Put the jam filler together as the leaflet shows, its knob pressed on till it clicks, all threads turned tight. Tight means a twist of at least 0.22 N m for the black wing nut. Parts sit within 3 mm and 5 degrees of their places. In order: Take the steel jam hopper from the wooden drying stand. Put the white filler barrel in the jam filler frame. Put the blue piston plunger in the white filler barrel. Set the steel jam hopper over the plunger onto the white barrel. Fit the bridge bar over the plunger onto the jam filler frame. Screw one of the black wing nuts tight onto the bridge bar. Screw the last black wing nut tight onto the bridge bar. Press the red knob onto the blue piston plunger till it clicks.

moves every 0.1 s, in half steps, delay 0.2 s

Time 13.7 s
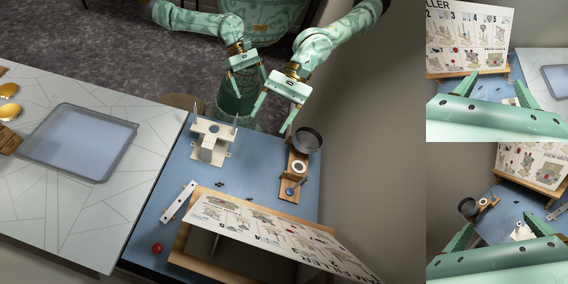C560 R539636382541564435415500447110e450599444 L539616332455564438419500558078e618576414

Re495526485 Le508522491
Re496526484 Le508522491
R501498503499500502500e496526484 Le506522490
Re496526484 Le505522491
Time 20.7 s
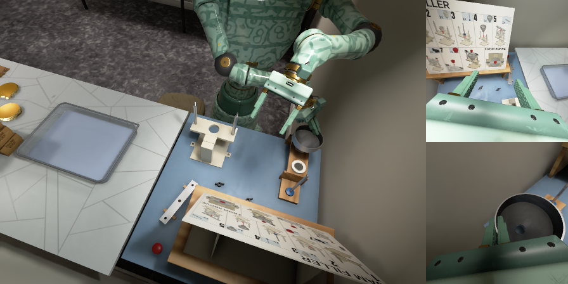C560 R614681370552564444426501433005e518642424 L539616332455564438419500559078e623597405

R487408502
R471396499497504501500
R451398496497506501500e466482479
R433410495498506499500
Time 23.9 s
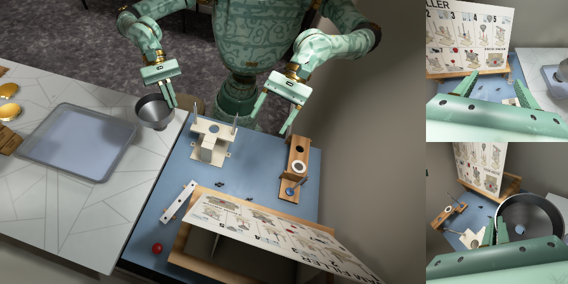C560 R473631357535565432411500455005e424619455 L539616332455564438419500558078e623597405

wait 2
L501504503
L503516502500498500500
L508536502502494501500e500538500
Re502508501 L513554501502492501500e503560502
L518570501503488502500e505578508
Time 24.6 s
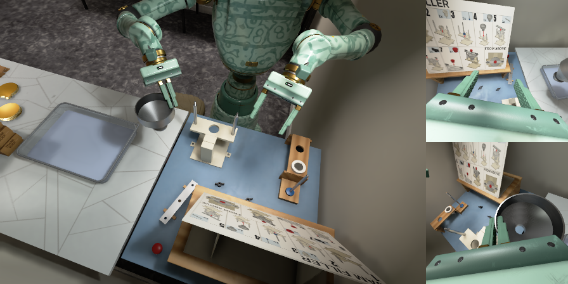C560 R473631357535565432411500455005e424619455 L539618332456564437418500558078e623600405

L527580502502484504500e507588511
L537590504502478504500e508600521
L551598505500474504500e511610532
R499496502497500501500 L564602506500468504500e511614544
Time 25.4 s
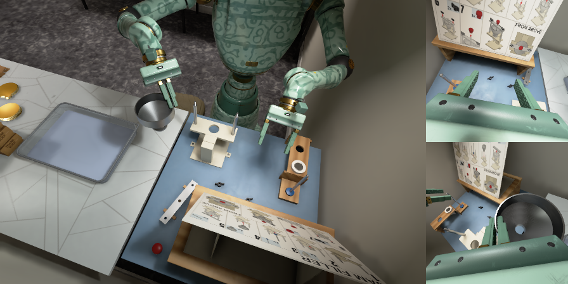C560 R473631357535564432411500454005e425620455 L556652333473565429405494531078e626636414

L609580533499458495500e510578576
L604570537499462495500e509564571
L591558536500466493500e507550562
L575542531500472493500e506534548
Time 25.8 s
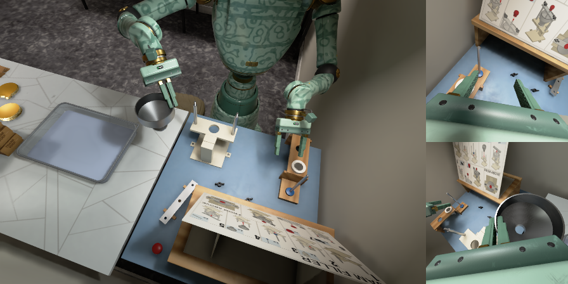C560 R473631357535564432411500454005e425620455 L578672338497565424400495500078e629655430

L551528524499480495500e504522533
L527512514e501512517
L509504505
hold
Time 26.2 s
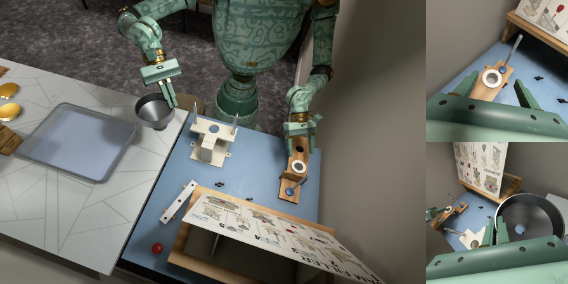C560 R473631357535564432411500455005e425620455 L594682345515564425402500479078e631664441

hold
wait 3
L499496502
hold
hold
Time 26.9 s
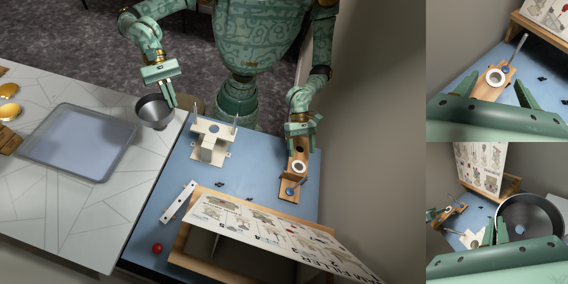C560 R473631357535564432411500455005e425620455 L595682345516564425402500479078e631664441

hold
L502516485500498500500
L503536467
L504550465
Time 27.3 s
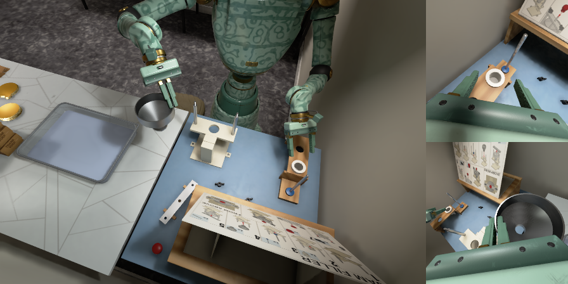C560 R473631357535564432411500455005e425620455 L595682345516564425402500479078e630663441

L506554471
L506546483
L504530489
L501514494
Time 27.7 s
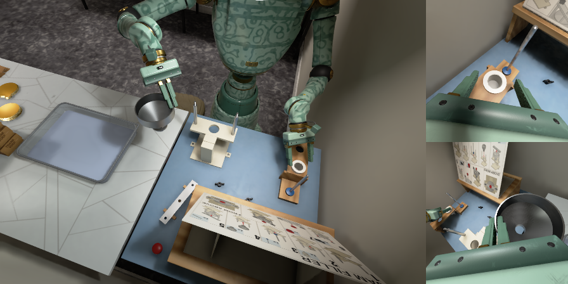C560 R473631357535564432411500455005e425620455 L596691339517564425402500478078e629662438

hold
hold
hold
L501500503500500500460
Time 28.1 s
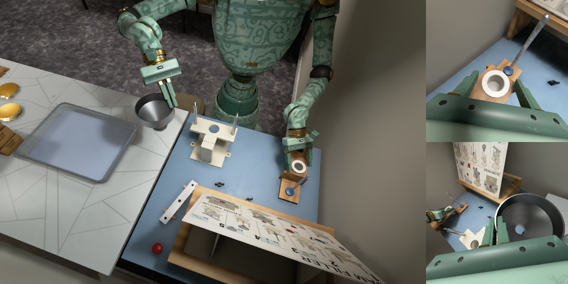C560 R473631357535564432411500455005e425620455 L596695337516564425402500478078e629661437

L501500503500500500460
L502498501500500500460
L502498501500500500490
L500490500500500500490
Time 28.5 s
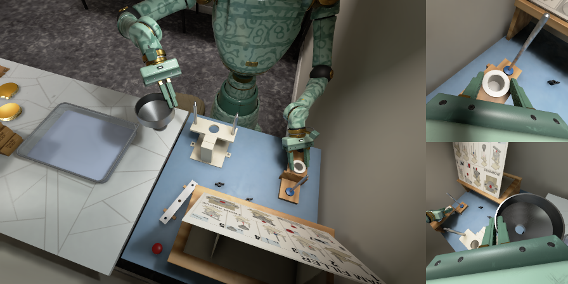C560 R473631357535564432411500455005e425620455 L596696337516564425402500479057e629661437

L500476500500500500490
L499458502
L502440501
L500428500
L500422500
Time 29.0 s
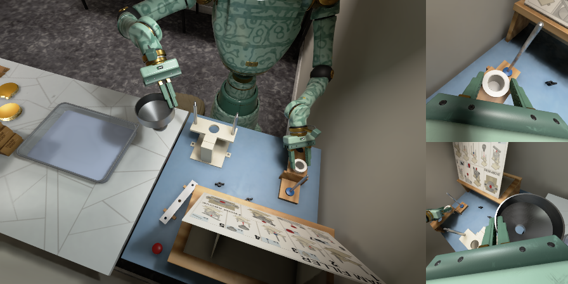C560 R473631357535564432411500455005e425620455 L596691337516564425402500479057e629661437

L490418494500504500500
L474412482500514500500
L455410471500522500500
L443416463500524500500
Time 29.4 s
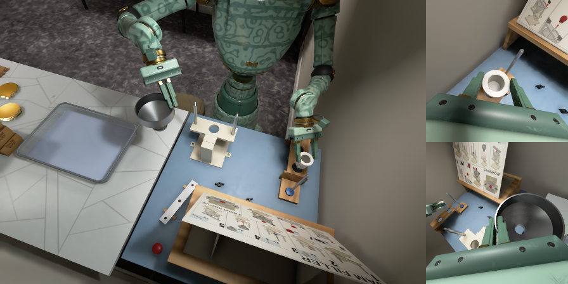C560 R473631357535564432411500455005e425620455 L595676337516564425402500480057e629659434

L427426470500522500500
L412440487498520499500
L400454508497522501500
L393468522499528502500e455490489
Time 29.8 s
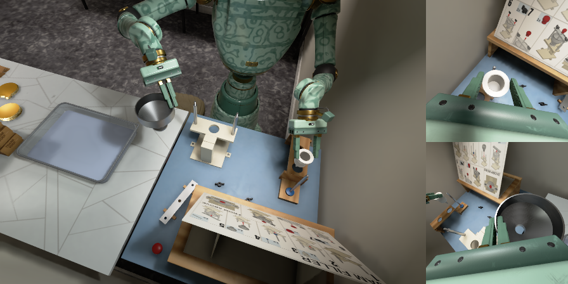C560 R473631357535564432411500455005e425620455 L584659330504565424400500495057e623651424

L394478532500530500500e456496495
L396486538500528500500e459498499
L394492544500526500500
L397496548500526500500
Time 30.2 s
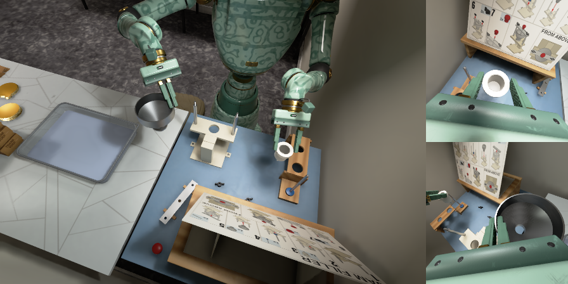C560 R473631357535564432411500455005e425620455 L559651334488564424401501516057e612648421

L399500552499524502500
L402502555501526503500
L405506562502526501500
L409510567500528500500
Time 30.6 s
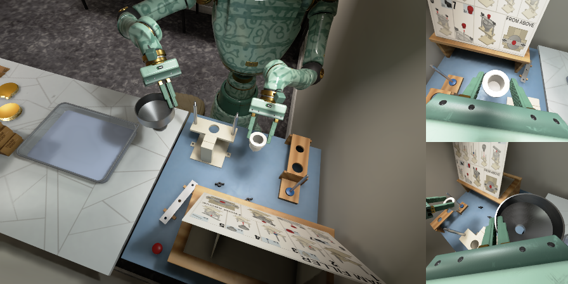C560 R473631357535564432411500455005e425620455 L538651344475564428406500533057e604648422

L415516572500526500500
L422520579500526500500e474518524
L434524584500524500500e480524530
L446528586500522500500
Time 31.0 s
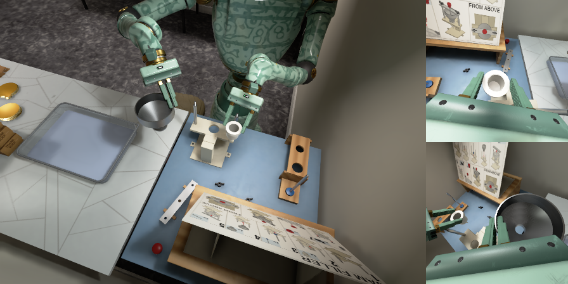C560 R473631357535564432411500455005e425620455 L519654357461564434414500551057e598650425

L461526577502518501500
L477522558502514501500
L488514535500508500500
L497506517500504500500
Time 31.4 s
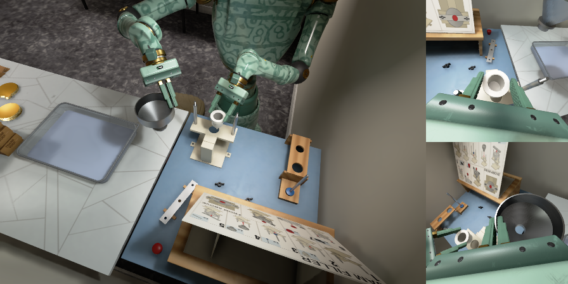C560 R473631357535564432411500455005e425620455 L509659372453564440421500562057e596654429

L500500504
hold
hold
hold
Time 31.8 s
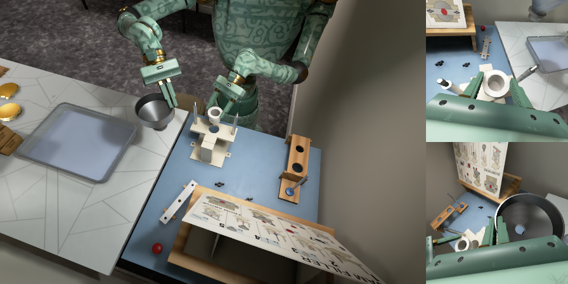C560 R473631357535564432411500455005e425620455 L507661377451564442424500565057e597655431

L501516494
L502536489
L502550492
L502554497
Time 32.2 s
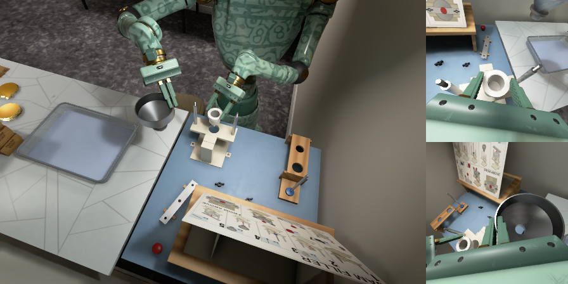C560 R473631357535564432411500455005e425620455 L507664375451565442424500565057e598655431

L502556501
L502554501
L501544503e503514514
L502532501
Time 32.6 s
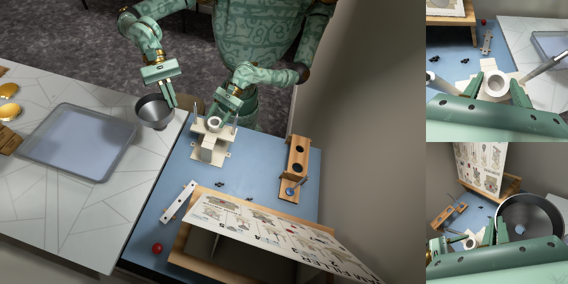C560 R473631357535564432411500455005e425620455 L507676375451564442424500565057e600657432

L502526501
L501520503
L501512503
hold
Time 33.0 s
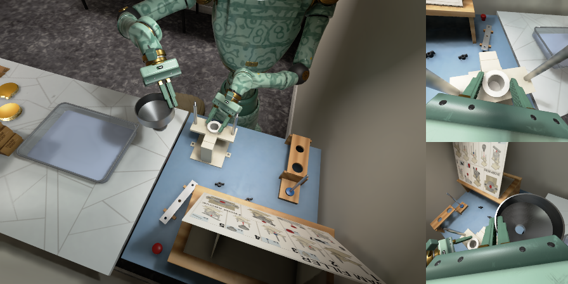C560 R473631357535564432411500455005e425620455 L507682375450564442424500565057e600659434

hold
L500500500502500501516
hold
hold
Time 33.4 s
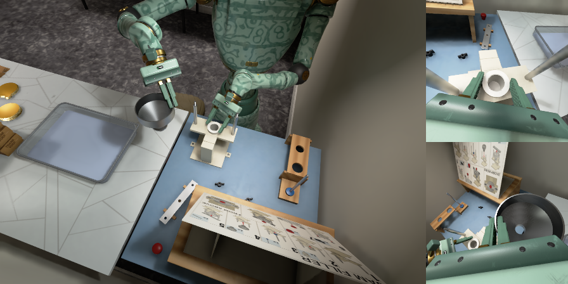C560 R473631357535564432411500455005e425620455 L507683375451564442424500565058e601659434

hold
L502492504
L504480505
L508466507
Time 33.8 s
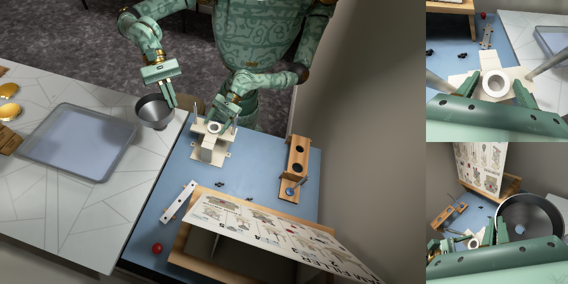C560 R473631357535564432411500455005e425620455 L507682375450565442424499565073e601659434

L508454510
L518454513498496499500
L533466520498488499500
L555490526500480500500
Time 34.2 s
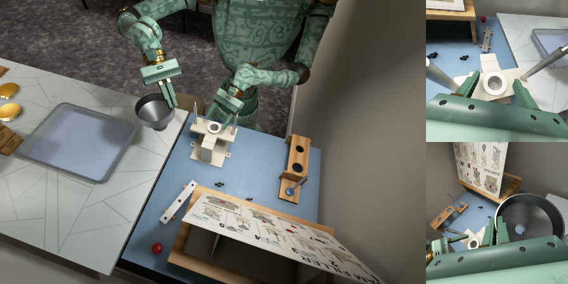C560 R473631357535564432411500455005e425620455 L509675376450564442424499565073e601659434

L580514529500476500500
L598528519500476500500e559540549
L610528496500478500500e569528541
L612520472500474500500
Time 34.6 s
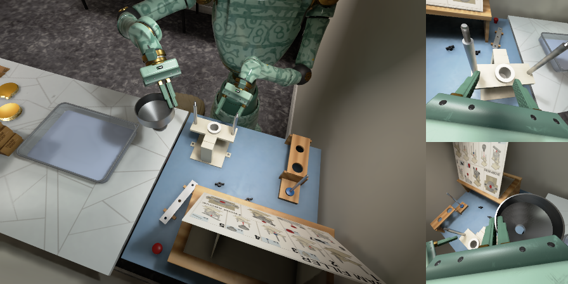C560 R473631357535564432411500454005e425620455 L524675382460564435414500552073e610666442

L611512455500468500500
L609508446501466498500
L606504440499468497500
L605502434498470499500
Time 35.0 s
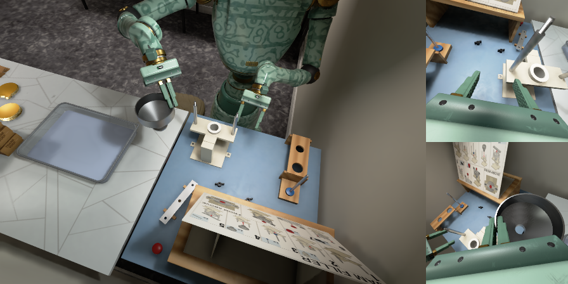C560 R473631357535564432411500455005e425620455 L545678375472564429407499536073e619668445

L599500431500472500500
L595500427500472500500
L589500421500470500500
L582500414498470499500
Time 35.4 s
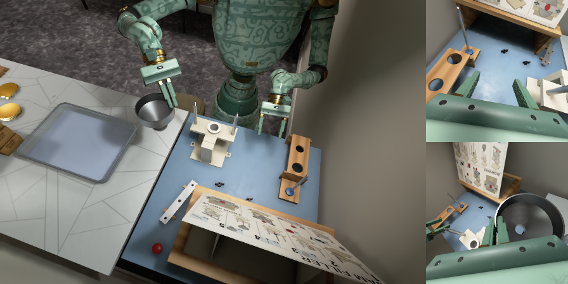C560 R473631357535564432411500455005e425620455 L566679362488565425401500516073e627666444

L573498409498470499500e485478463
L559498402500470500500
L542496399500472500500
L524496409498478499500
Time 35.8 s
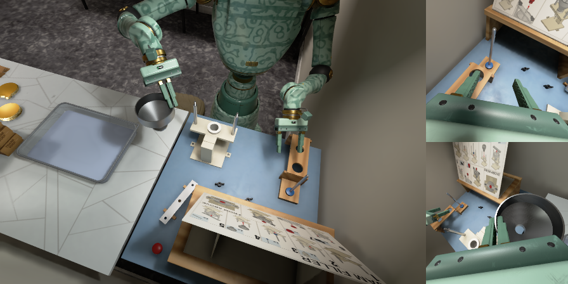C560 R473631357535564432411500455005e425620455 L583679343504564424400500494073e629662438

L511496432498484499500
L503496460
L498496485500496500500
hold
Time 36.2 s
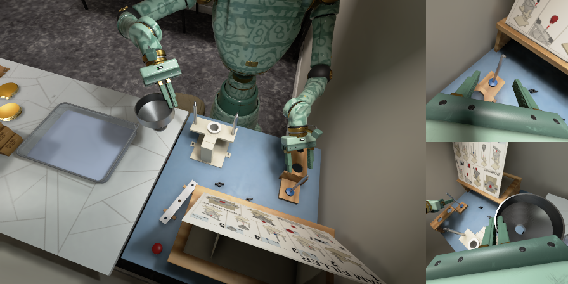C560 R473631357535564432411500455005e425620455 L588679326516564425402500479073e621654427

hold
L499500502
hold
hold
hold
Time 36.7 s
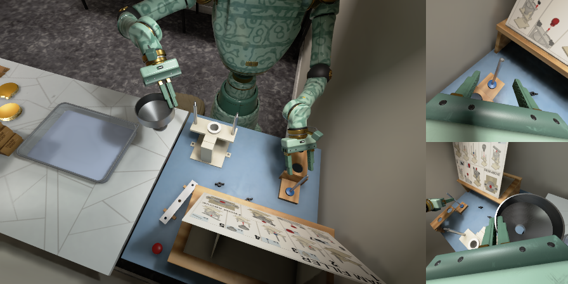C560 R473631357535564432411500455005e425620455 L587679325516565425402500478073e619652425

L503516483500502500468
L507534465
L512546453
L510546452
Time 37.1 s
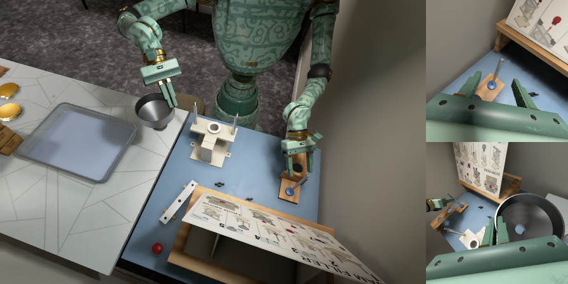C560 R473631357535564432411500455005e425620455 L588681323516565425402500479052e619652425

L509536461498500499500
L505522475
L504510489
hold
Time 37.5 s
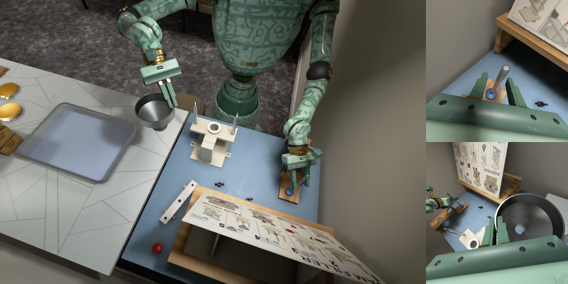C560 R473631357535564432411500455005e425620455 L589690313516564425402500479041e613645419

hold
hold
L502498501500500500460
hold
hold
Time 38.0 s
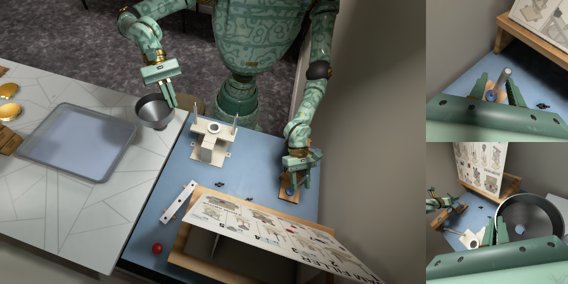C560 R473631357535564432411500455005e425620455 L590691313516564425402500479041e612644419

hold
hold
L499488502
L499476502
L500466500
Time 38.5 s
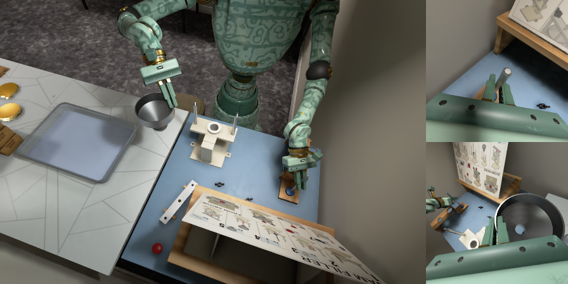C560 R473631357535564432411500455005e425620455 L590691313516564425402500479010e613644419

L497458501
L480444495500508500500
L458430489500516500500
L437418488500520500500
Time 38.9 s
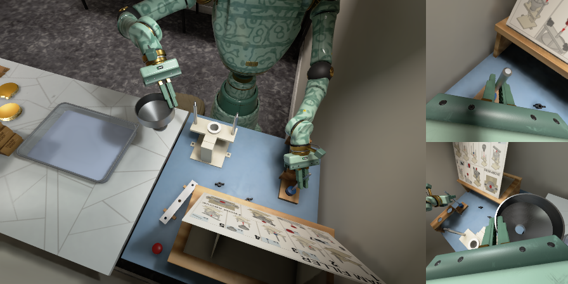C560 R473631357535564432411500455005e425620455 L589685313516564425402500479010e614644418

L424414494500524500500
L413418506500526500500
L409426515499528502500
L402438527499528502500
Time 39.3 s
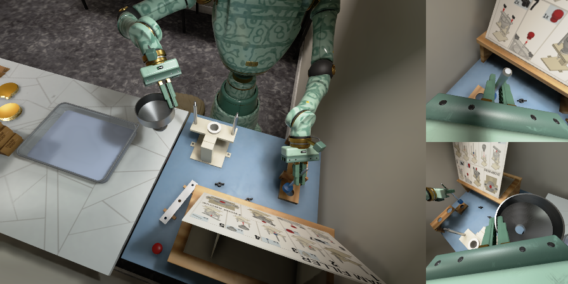C560 R473631357535564432411500455005e425620455 L576667311504565424400501495010e610637414

L400450538500528500500
L397462548500528500500
L399474556500526500500
L401486564500524500500
